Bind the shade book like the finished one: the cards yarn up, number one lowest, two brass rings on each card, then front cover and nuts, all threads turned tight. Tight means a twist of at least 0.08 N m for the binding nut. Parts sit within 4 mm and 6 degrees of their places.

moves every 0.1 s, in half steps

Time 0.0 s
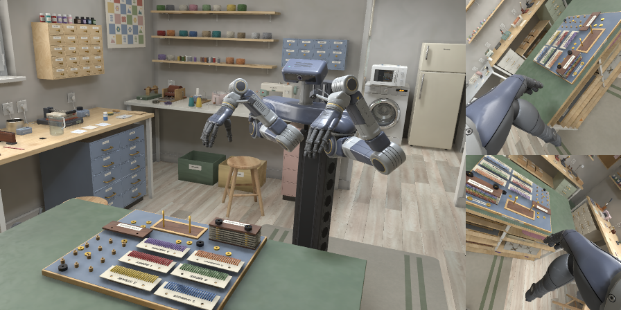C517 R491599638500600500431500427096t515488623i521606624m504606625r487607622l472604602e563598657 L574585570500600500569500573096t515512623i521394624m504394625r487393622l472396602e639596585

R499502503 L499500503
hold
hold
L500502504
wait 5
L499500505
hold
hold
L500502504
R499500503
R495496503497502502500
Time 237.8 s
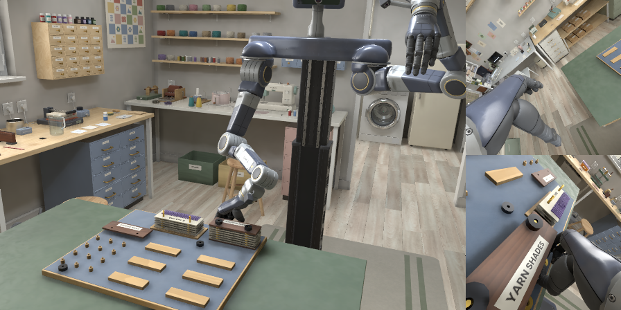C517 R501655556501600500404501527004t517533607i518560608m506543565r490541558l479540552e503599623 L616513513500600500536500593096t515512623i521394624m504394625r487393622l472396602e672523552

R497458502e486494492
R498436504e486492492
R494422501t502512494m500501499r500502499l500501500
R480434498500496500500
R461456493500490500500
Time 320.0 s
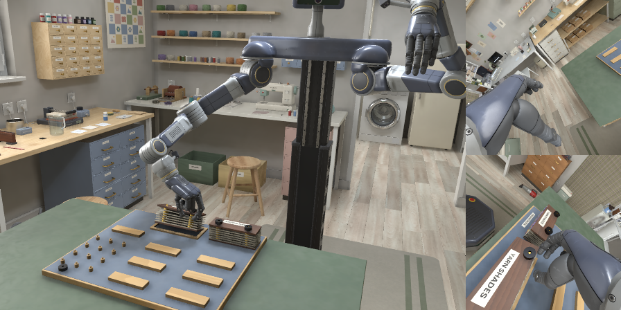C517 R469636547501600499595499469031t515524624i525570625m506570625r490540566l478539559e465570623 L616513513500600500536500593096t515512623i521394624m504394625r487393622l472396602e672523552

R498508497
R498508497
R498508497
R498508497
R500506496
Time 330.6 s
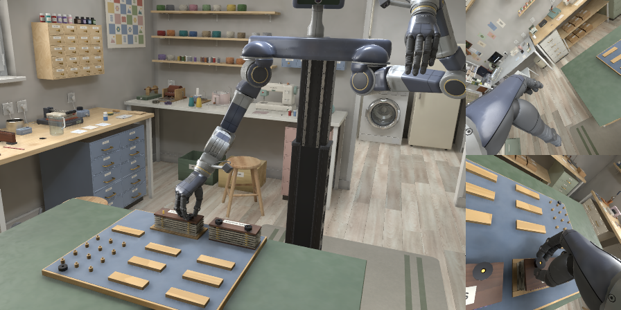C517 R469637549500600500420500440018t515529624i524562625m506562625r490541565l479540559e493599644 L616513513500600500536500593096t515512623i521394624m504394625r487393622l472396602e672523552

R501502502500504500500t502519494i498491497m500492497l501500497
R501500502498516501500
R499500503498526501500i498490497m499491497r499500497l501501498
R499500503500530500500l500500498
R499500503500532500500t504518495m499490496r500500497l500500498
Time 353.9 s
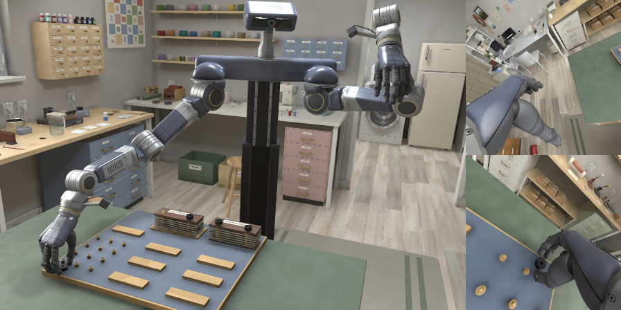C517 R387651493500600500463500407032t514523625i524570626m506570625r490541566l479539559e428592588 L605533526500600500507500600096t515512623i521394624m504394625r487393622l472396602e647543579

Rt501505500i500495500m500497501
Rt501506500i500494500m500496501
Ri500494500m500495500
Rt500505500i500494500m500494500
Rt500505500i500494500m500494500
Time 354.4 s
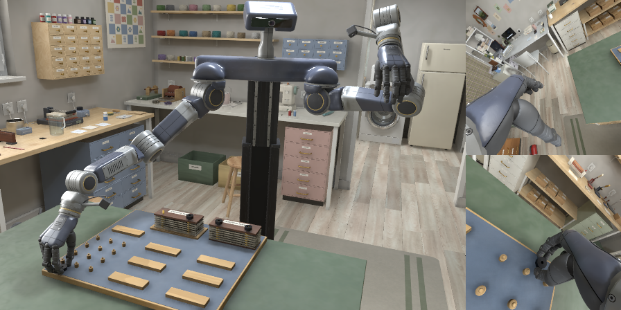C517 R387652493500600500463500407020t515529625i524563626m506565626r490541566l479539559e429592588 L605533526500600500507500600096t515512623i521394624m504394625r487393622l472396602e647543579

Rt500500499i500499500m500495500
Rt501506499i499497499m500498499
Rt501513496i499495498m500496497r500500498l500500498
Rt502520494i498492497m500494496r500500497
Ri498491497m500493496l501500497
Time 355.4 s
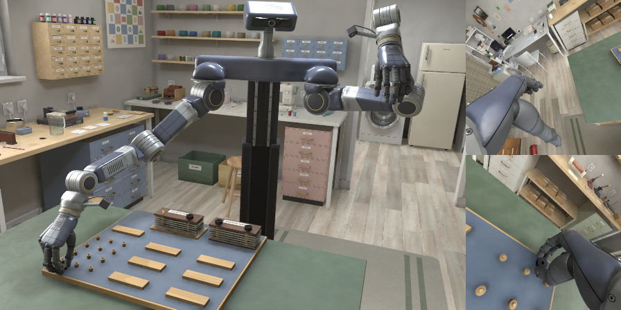C517 R387652493500600500463500407016t515531624i523561625m506563625r490540560l479539554e429592588 L605533526500600500507500600096t515512623i521394624m504394625r487393622l472396602e647543579

R501498502t501517495r500501497l500501498
R501492502
R499484503
R499478503r500501498l500501498e489488504
R504476507500498500500
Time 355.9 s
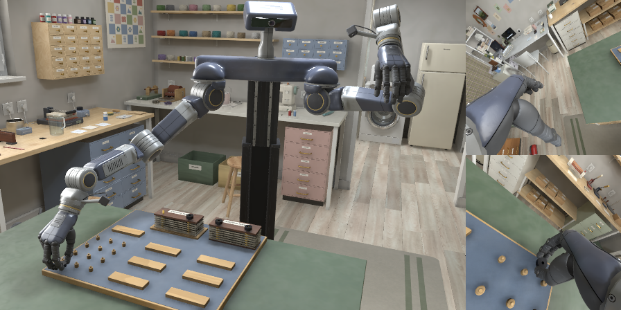C517 R387649493500600500463500407016t515531624i523561625m506563625r490541557l479541552e427591588 L605533526500600500507500600096t515512623i521394624m504394625r487393622l472396602e647543579

R515480521500492500500
R532486537499484498500r499501499l500501500
R548484557499476498500
R559482572500470500500
R565482578502468499500
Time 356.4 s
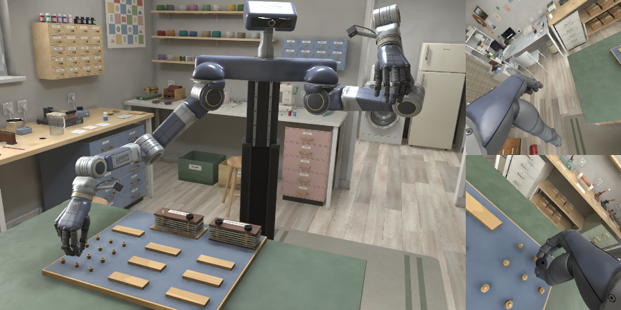C517 R397643504500600499479499402016t515531624i523561625m506563625r490542556l478542551e426600603 L605533526500600500507500600096t515512623i521394624m504394625r487393622l472396602e647543579

R566482579502466499500
R566482579502466499500e511528566
R568482578502466499500e514524562
R565482578501466497500e518524554
R565482578501466497500e523524549
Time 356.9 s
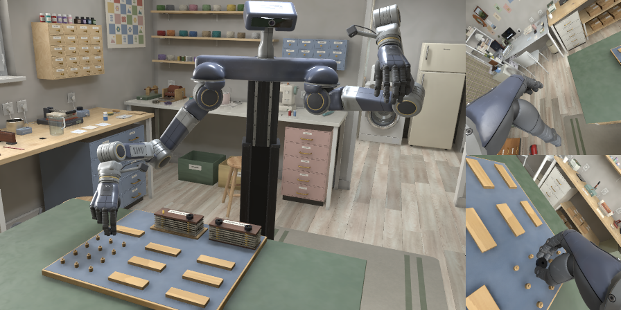C517 R415638525500600499510499401016t515531624i523561625m506563625r489542556l478542551e432609622 L605533526500600500507500600096t515512623i521394624m504394625r487393622l472396602e647543579

R566482579502464499500e525520546
R566484579502464499500e527518542
R566484579502466499500e529518541
R565484578502466499500
R565482578502466499500
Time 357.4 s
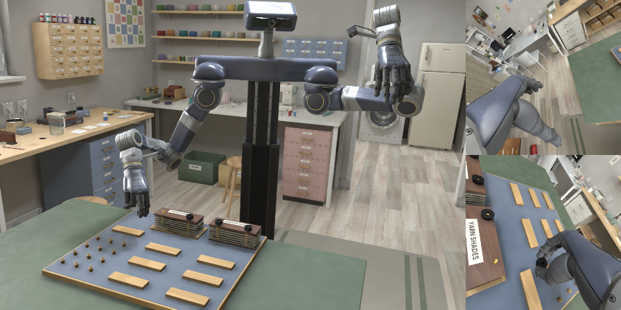C517 R433632546499600499541500409016t515531624i523561625m506563625r489542556l478542551e441616634 L606533526500600500507500600096t515512623i521394624m504394625r487393622l472396602e647543579

R560484573502468499500
R547488558502474499500
R534494540502482499500t503517495i499492498m499490496r500501500
R518500522
R505502509
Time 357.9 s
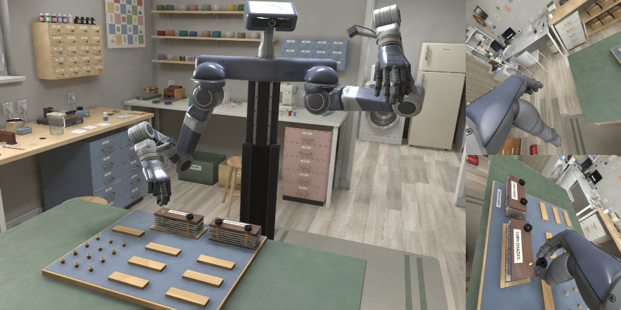C517 R445629559499600499558500419016t515531624i524561626m506563625r490543556l478542551e449619638 L606533526500600500507500600096t515512623i521394624m504394625r487393622l472396602e647543579

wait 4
R499502503
hold
hold
hold
R500502500 B499500500
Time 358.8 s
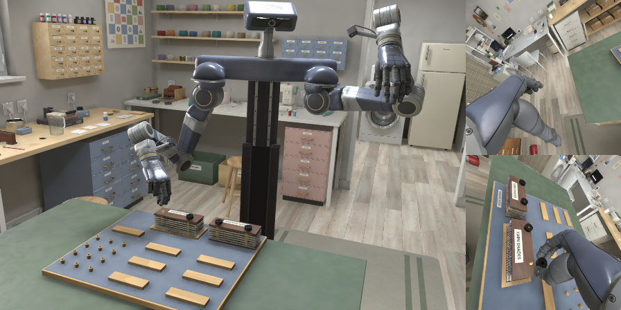C517 R445629559500600500558500419015t516531624i524561626m505563625r490543556l478542551e449619638 L606533526500600500507500600096t515512623i521394624m504394625r487393622l472396602e647543579

R498502497 B497500500
R499502494 B496500500
R499502494t500516495i499492497 B495500500
R499502491 B493500500
R499502487 B492500500
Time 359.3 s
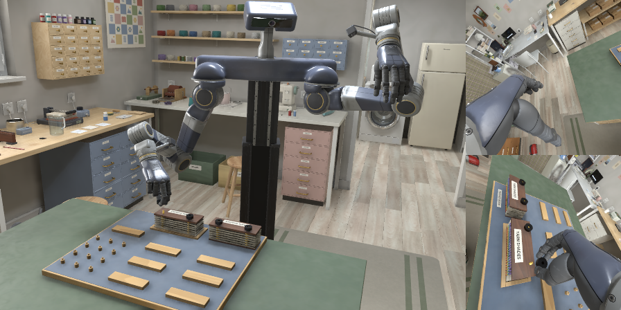C517 R444629559500600500558500419015t515531624i524560625m506563625r490543556l478542551e447618640 L606533528500600500507500600096t515512623i521394624m504394625r487393622l472396602e647543581

R499502487 B491500500
R500502484 B490500500
R498502480e472486489 B489500500
R497500479 B488500500
R498500478 B487500500
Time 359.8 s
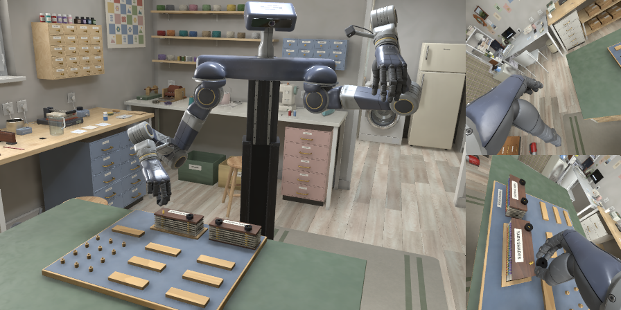C517 R444629559500600500558500419015t515531624i524560625m505563625r490543556l478542551e443616643 L606533534500600500507500600096t515512623i521394624m504394625r487393622l472396602e648543587

R498502478 B486500500
R499502475 B485500500
R498502473 B485500500
R497500472 B484500500
R499502471 B484500500
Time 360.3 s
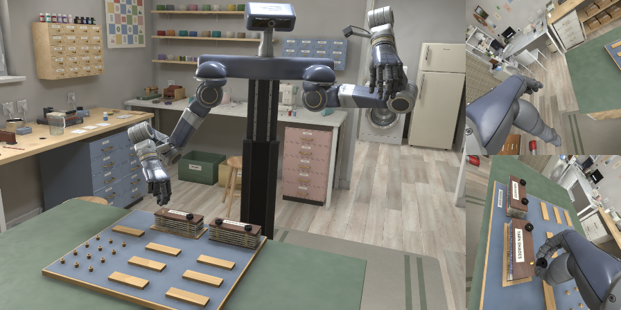C517 R444629559500600500559500419015t515531624i524560625m505563625r490543556l478542551e438614646 L607533542500600500507500600096t515512623i521394624m504394625r487393622l472396602e648543595

R499502471 B484500500
R499500471 B484500501
R497500472 B483500501
R497502472 B483500500
R500502472 B483500500
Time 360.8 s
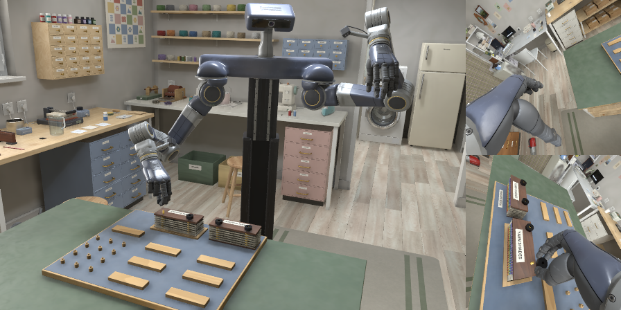C517 R444629560500600500559500419015t515531624i524560625m505563625r490543556l478542551e435611648 L608533551500600500507500600096t515512623i521394624m504394625r487393622l472396602e649543605

R500500472 B484500500
R497500472 B484500500
R497502472 B485500500
R499502475e484482477 B485500500
R499500475 B486500500
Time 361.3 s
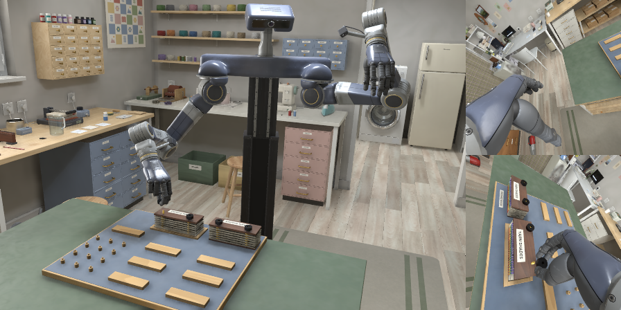C517 R445629560500600500559500419015t515531624i524560625m505563625r490543556l478542551e432607650 L608533560500600500507500600096t515512623i521394624m504394625r487393622l472396602e650543613

R498502478t502517495 B487500500
R499500479 B488500500
R499500479 B488500500
R499502482 B489500500
R498502485 B491500500
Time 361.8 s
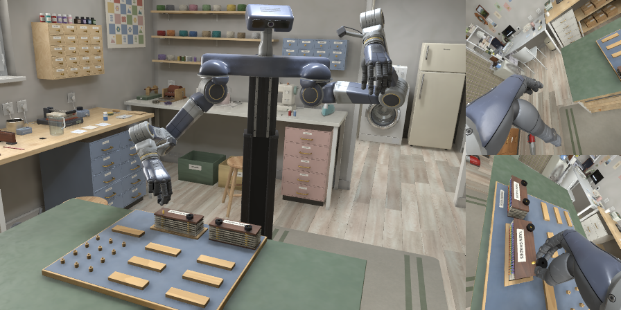C517 R445629561500600500559500419015t515531624i524560625m505563625r490543556l478542551e431604652 L609533567500600500507500600096t515512623i521394624m504394625r487393622l472396602e650543620

R497500488 B492500500
R500500488 B493500500
R499502491 B494500500
R499502494 B496500500
B497500500
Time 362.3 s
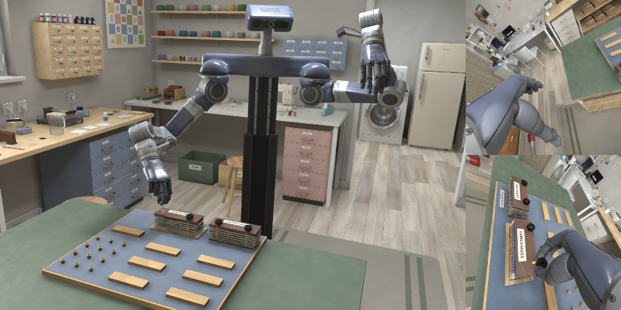C517 R445629561500600500559500419015t515531624i524560625m505563625r490543556l478542551e431603653 L609533570500600500507500600096t515512623i521394624m504394625r487393622l472396602e650543623

R500500500
hold
hold
R501502502
hold
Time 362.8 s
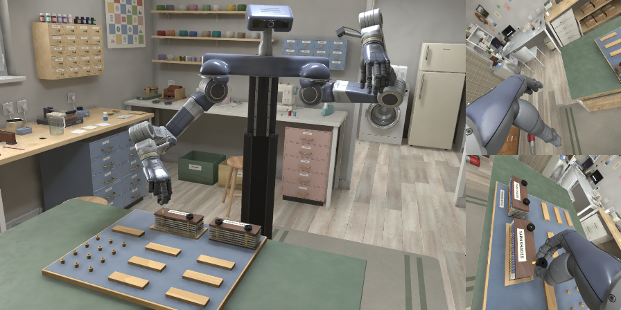C517 R445629561500600500559500419015t515531624i524560625m505563625r490543556l478542551e430603653 L609533571500600500507500600096t515512623i521394624m504394625r487393622l472396602e650543624

hold
hold
R507508500
R515514498
R513516499
R504516500
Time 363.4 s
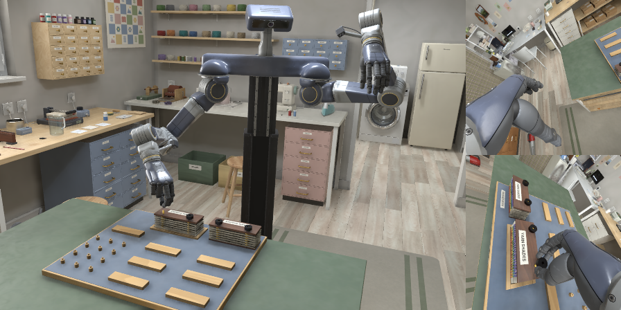C517 R447631560500600500559500419015t515531624i524560625m505563625r490543556l478542551e432604653 L609533571500600500507500600096t515512623i521394624m504394625r487393622l472396602e651543624

R498514501
R498512501
R498510501
R500508500
R501506497
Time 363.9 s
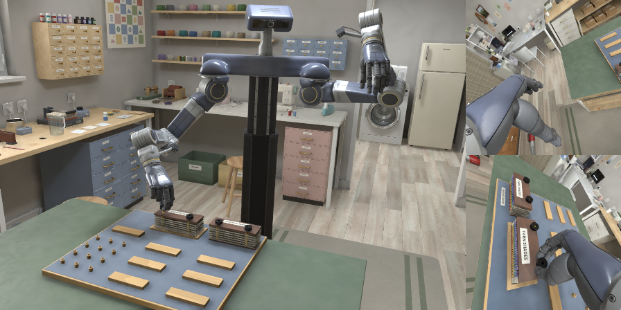C517 R447634560500600500559500419015t515531624i524560625m505563625r490543556l478542551e433605653 L609533571500600500507500600096t515512623i521394624m504394625r487393622l472396602e651543624

R499506498
R498506501
R500508504
R500508504
hold
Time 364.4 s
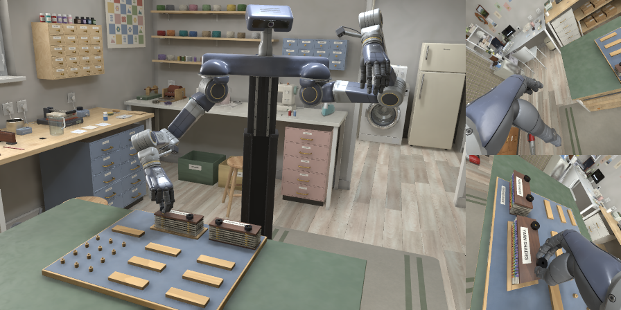C517 R447636560500600500559500419015t515531624i524560625m505563625r490543556l478542551e433606653 L609533571500600500507500600096t515512623i521394624m504394625r487393622l472396602e651543624

hold
R499502503
hold
hold
Rt501512496i499495498m500492496
Rt500504499i500498500m500497499
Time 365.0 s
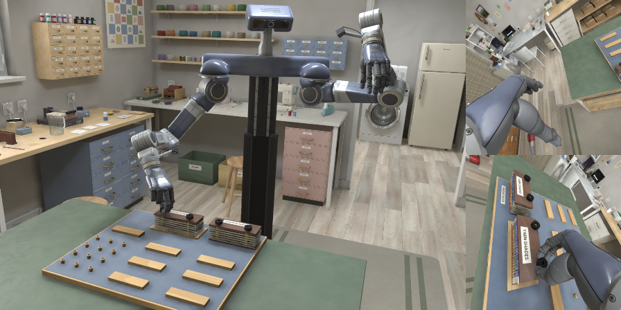C517 R447636560500600500559500419015t515532624i524560625m505563625r490543556l478542551e433606653 L609533571500600500507500600096t515512623i521394624m504394625r487393622l472396602e651543624

Rt500499500i500501500m500501500
Rt500498500i500502500m500502500
R497498499500498500500t500497500i500503500m500503500
R496494498500494500500t500496500i500504500m500504500
R497496499500474500500t500494500i500508500m500506500r500498503l501498503
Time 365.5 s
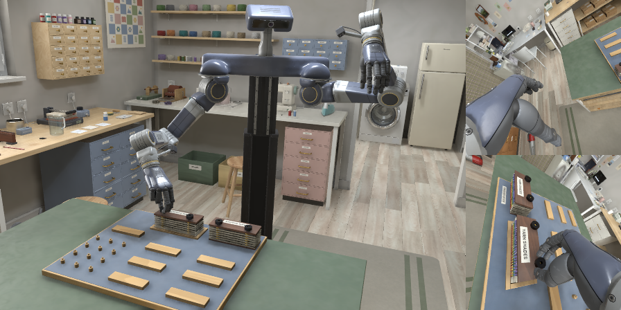C517 R446635559500600500562500422024t515527624i525564625m505568626r490543556l478542551e433605652 L609533571500600500507500600096t515512623i521394624m504394625r487393622l472396602e651543624

R500500500500452500500i499507500m501503500r500499503l500499503
R498502501500426500500i499504500r500498507l500499504
R498502501500410500500t500499500r500500504l500499502
R500500500499420498500r500500504l501498504
R501500502499438498500r500500502
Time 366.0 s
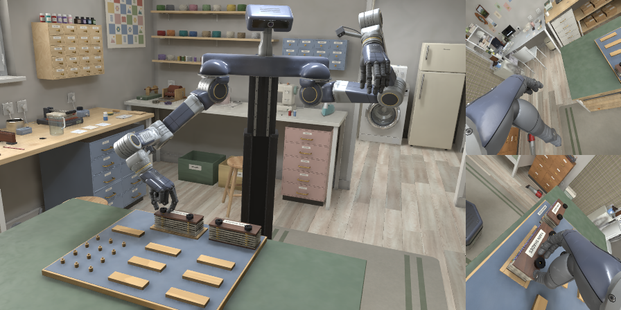C517 R446636559500600500598500478032t515523624i524570625m506570626r490541563l478539557e429594637 L609533570500600500507500600096t515512623i521394624m504394625r487393622l472396602e651543624

R501502502500456500500r500500502l501499503e502462457
R501506502498472501500r500500502
R499506503498486501500r500500501
R499504503500496500500r500499501l500500501
hold
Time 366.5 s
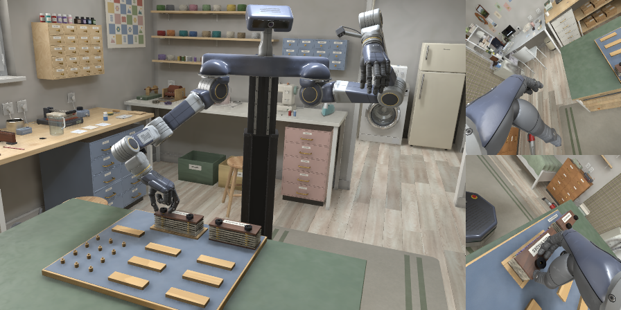C517 R446636559500600500600500497032t515523624i524570625m506570626r490540566l478538559e430589631 L609533571500600500507500600096t515512623i521394624m504394625r487393622l472396602e651543624

R499500503
Rt500505500i500495500m500495500
Rm500494500
Rt500505500i500495500m500494500
R501502502500498500500t500505500i500494500m500494500
Rt500505500i500495500m500494500
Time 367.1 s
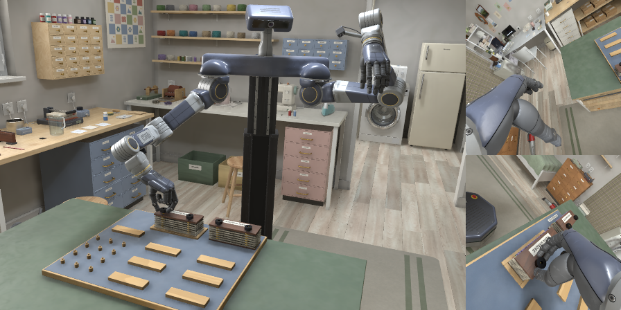C517 R446636559500600500600500497020t515528625i524564626m506564626r490540566l478538559e430589631 L609533571500600500507500600096t515512623i521394624m504394625r487393622l472396602e651543624

Rt500499500i500494500m500499500
Rt500504499i500498499m500498499
R499502503500502500500t500509497i499497498m500496497r500500498l501501499
R498502501500506500500t501514496i499496498m500494497r500500497l501501497
R499502503500524500500t501511497m500495498
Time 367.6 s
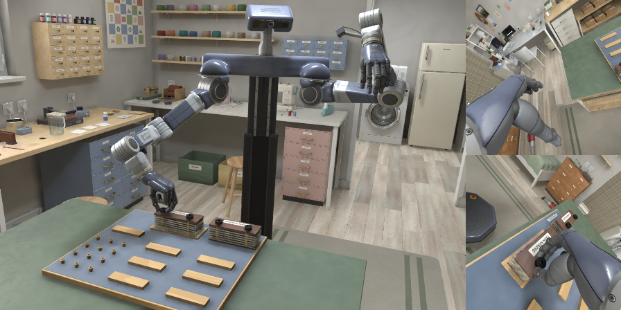C517 R446636559500600500600500493018t515530624i524562625m507562625r490540564l479539558e430589631 L609533571500600500507500600096t515512623i521394624m504394625r487393622l472396602e651543624

R499500503500548500500r500500497l501500497
R500502504500574500500r500500497l501500498
R499502503500594500500m499494498l500500498e503556582
R499502503500602500500t501511497i499495498r500500497l500500498
R501502502500604500500m499493497l500500498
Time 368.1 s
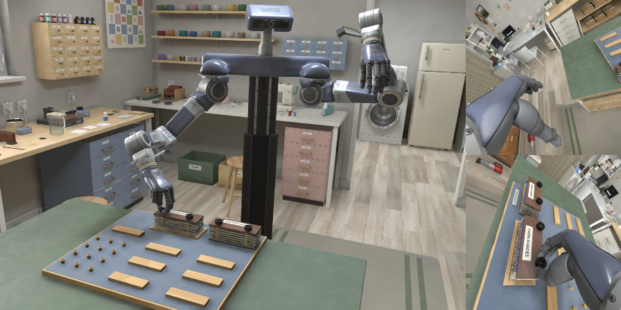C517 R446636559500600500565500424017t515530624i524562625m506563626r490540560l479539554e431602649 L609532571500600500507500600096t515512623i521394624m504394625r487393622l472396602e651543624

R501502502500604500500t502511497r500501497l500501498
R501502502500604500500l500501498
R501502502500604500500
R501502502500604500500r500501498l500501499e542528496
R501502502500604500500
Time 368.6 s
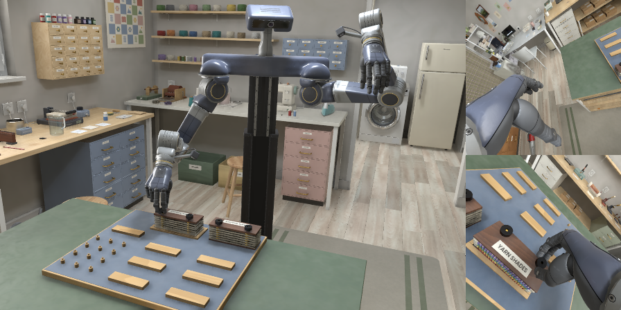C517 R446636559501600500473500404017t515530624i524562625m506562625r490541557l478541552e443614658 L609533571500600500507500600096t515512623i521394624m504394625r487393622l472396602e650543624

R501502502500604500500
R501502502503604501500r499502499l500501499e520492437
R501502502503602501500
R501502502501586502500
R501502502501564502500t501508498i499496499m500495498
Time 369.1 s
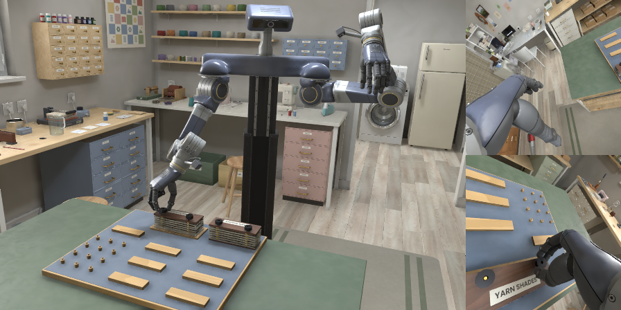C517 R446636559500600499409500459017t515530624i524562625m506563625r489543556l478542551e450614643 L609533570500600500507500600096t515512623i521394624m504394625r487393622l472396602e650543624

R501500502503534501500t500503500i500499500m500498500r500499500
R502500503502512499500t500499500i500501500m500501500
Rt500498500i500502500m500502500
R499502503t500497500i500503500m500503500
R499498503500498500500t500495500i500504500m500504500
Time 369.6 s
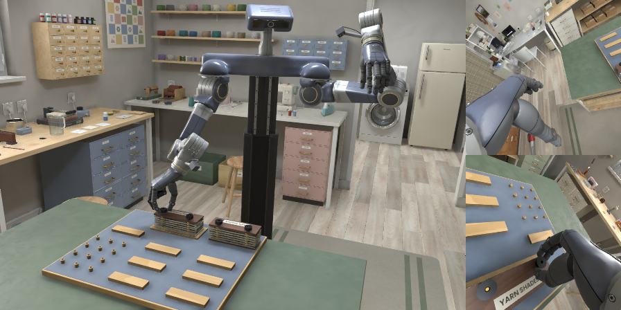C517 R446636559500600500405500469023t515527624i524565625m506566626r490542556l478542551e452612639 L609533571500600500507500600096t515512623i521394624m504394625r487393622l472396602e651543624

R499496503500494500500i500505500m500505500r501498503l500500503
R499498503500474500500m500503499r500499506l500499504e485500514
R499500503500452500500r500499505l501498506
R498502504500428500500l501499503
R499502503500410500500r500501504
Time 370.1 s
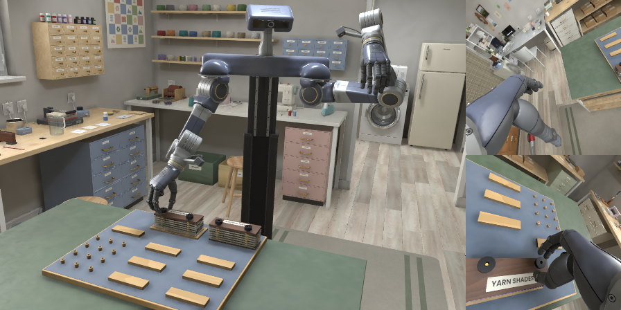C517 R447636559500600500427500431031t515524624i524570625m506570625r490541561l478540556e449614647 L609533571500600500507500600096t515512623i521394624m504394625r487393622l472396602e651543624

R499500503500402500500l501499503e474504558
R499502503500400500500
R497502502498400501500r500500502
R497502502499400498500r500499501e450470514
R498500501499400498500l500500501
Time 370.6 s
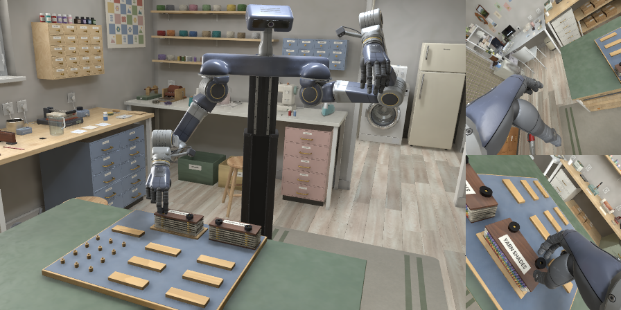C517 R446636559500600500513500401031t515524624i524570625m506570625r490541565l479539559e440612658 L609533571500600500507500600096t515512623i521394624m504394625r487393622l472396602e650543624

R497500502499400498500r500499501
R498500504500400500500
R499500503500398500500
R500500500499398498500
R500500500499402498500
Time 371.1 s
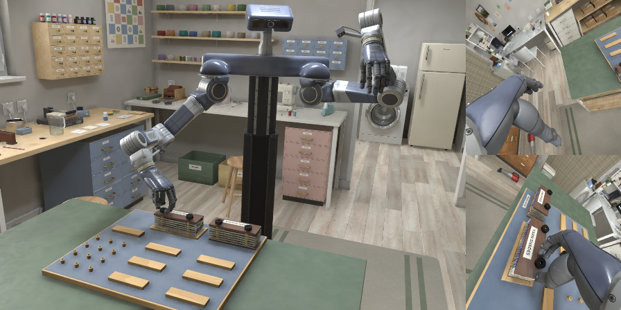C517 R446636559500600500588500452031t515524624i524570625m506570625r490540566l479539560e429599646 L609533571500600500507500600096t515512623i521394624m504394625r487393622l472396602e651543624

R500500500499420498500
R501500502500438500500
R499502503498456501500
R499506503498472501500e501476471
R499506503500488500500
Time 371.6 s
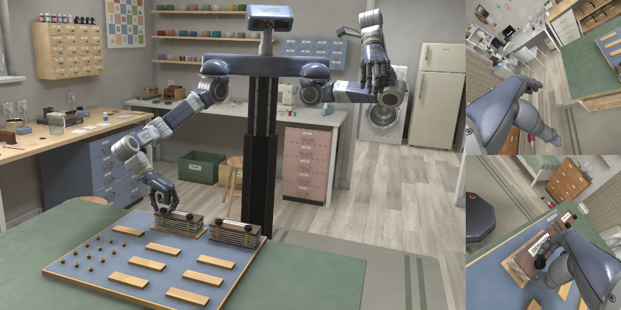C517 R446636559500600500600500496031t515524624i524570625m506570625r490540566l479539560e430589632 L609533571500600500507500600096t515512623i521394624m504394625r487393622l472396602e651543624

hold
R501502502500500500500
hold
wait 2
R499500503500492500500
R499500503500484500500
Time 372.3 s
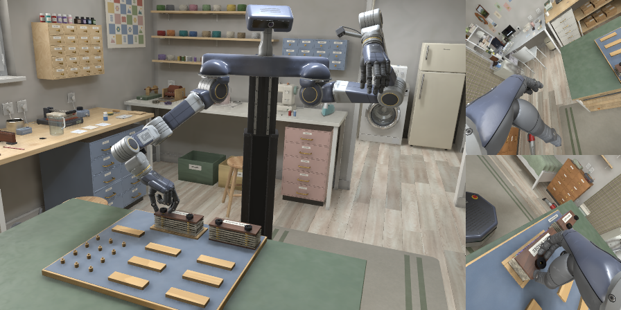C517 R446636559500600500600500499031t515524624i524570625m506570625r490540566l479539560e430588630 L609533571500600500507500600096t515512623i521394624m504394625r487393622l472396602e651543624

R501500502500482500500
R500502500500484500500t500504500i500496500m500496500
R501500502500488500500t500505500i500495500
R499500503t500505500i500495500m500496500
R499502503t500504500i500495500m500496500
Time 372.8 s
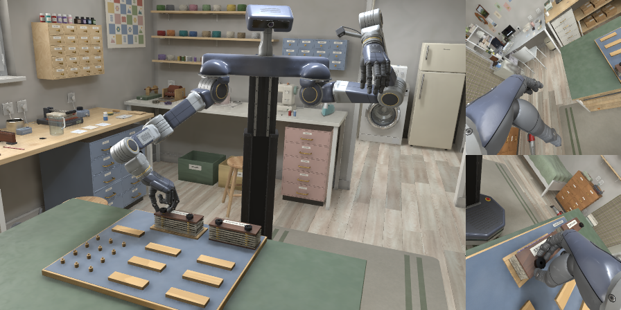C517 R446636559500600500599500511023t515528624i524565625m506566625r490540566l479539560e431585627 L609533571500600500507500600096t515512623i521394624m504394625r487393622l472396602e651543624

Rt500504500i500495500m500496500
Rt500499500i500495500m500496500
Rt500501500i499499500m501500500
Rt501506498i499498499m500498499r500500499l500500499
R499502503500504500500t501511497i499497498m500497498r500500497l500500497
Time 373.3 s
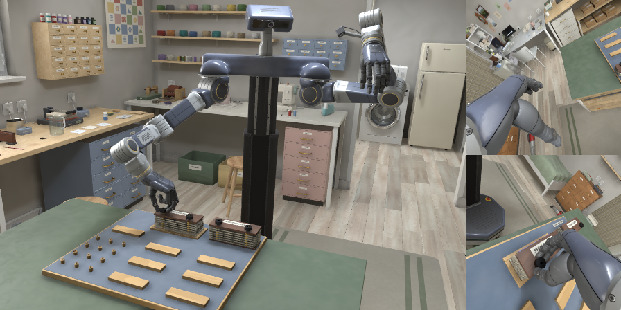C517 R446636559500600500599500511018t515529624i524562625m506563625r490540566l479539559e431585627 L609533571500600500507500600096t515512623i521394624m504394625r487393622l472396602e651543624

R499502503500526500500t501513496i499495498m500495498l501500497
R499502503500550500500t501511497r500500497
R499500503498574501500r500500497l501501498e482544571
R501502502498594501500l501500498
R502502503500602500500r500500497l500500498
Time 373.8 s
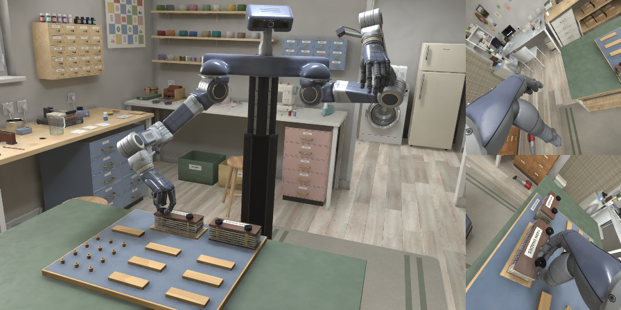C517 R446637559499600500586500449017t515531624i524562625m507564625r490540561l479540555e428596642 L609532571500600500507500600096t515512623i521394624m504394625r487393622l472396602e651543624

R502502503502604499500r500500497l500500498
R501502502500604500500
R501502502500604500500m499494498r500501497l500501498e533546550
R501502502500604500500
R501502502500604500500
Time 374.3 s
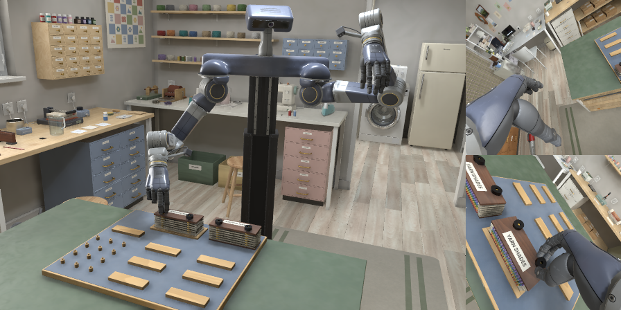C517 R446636559500600500506500400017t514531624i524562625m506563625r490541557l479541552e437610658 L609533571500600500507500600096t515512623i521394624m504394625r487393622l472396602e650543624

R501502502500604500500r500501499l500501498
R501502502500604500500
R501502502500604500500e527502449
R501502502503602501500r499501499
R501502502503586501500
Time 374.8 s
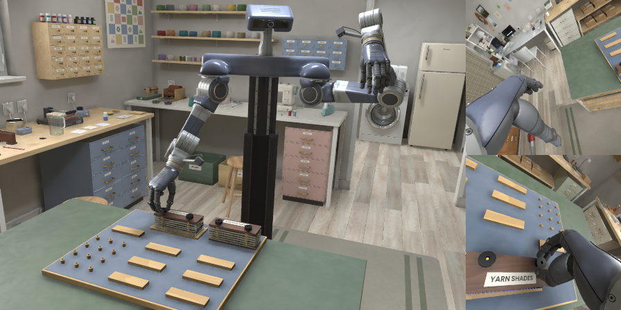C517 R446636559501600499422500437017t514531624i524562625m506564625r490542556l478542551e447615649 L609533571500600500507500600096t515512623i521394624m504394625r487393622l472396602e650543624

R501502502501564502500t502508498i499496499m500496498
R499502503501536502500t501503500i500499500m500498500r501500500
Rt500499500i500501500m500501500
Rt500498500i500502500m500502500
R499502503t500497500i500503500m500503500
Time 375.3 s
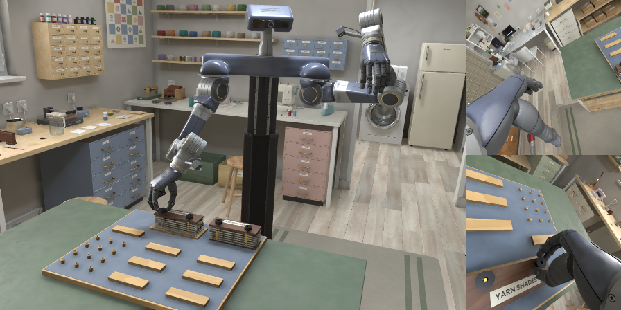C517 R446636559500600499410499456021t514529624i524564625m506565625r491542556l478542551e450613642 L609533571500600500507500600096t515512623i521394624m504394625r487393622l472396602e651543624

R499498503502498499500t500496500i500504500m500504500
R501496502502494499500t500496500i500505500m500504500r500498503l501498502
R501496502500476500500i500504500r499498506l500498505e487498513
R499500503500452500500t501498500
R498502504500428500500
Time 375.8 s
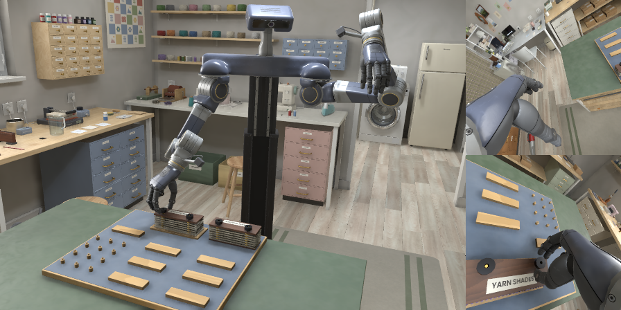C517 R447636559500600501425500434030t515524624i524569625m506570625r490540562l478540555e448613646 L609533571500600500507500600096t515512623i521394624m504394625r487393622l472396602e651543624

R498502504499408498500r500500502l500501503e477506558
R498500504499400498500r500500502
R499502503499400498500r500500502l501500502
R498502501498400501500r500500502e452472517
R498502501498400501500r500500502l500500501
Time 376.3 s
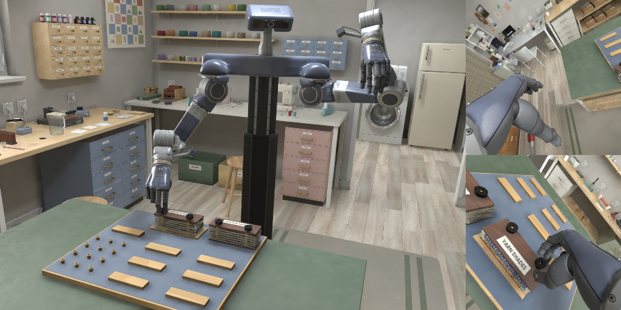C517 R446636559499600500508500400031t515524624i524569625m506570625r490540564l479540558e440612658 L609533571500600500507500600096t515512623i521394624m504394625r487393622l472396602e651543624

R498502504499400498500m501500500r500500502l500500501
R498500504501400497500
R498498501499400498500
R500500500499398498500l501499501
R500500500500398500500
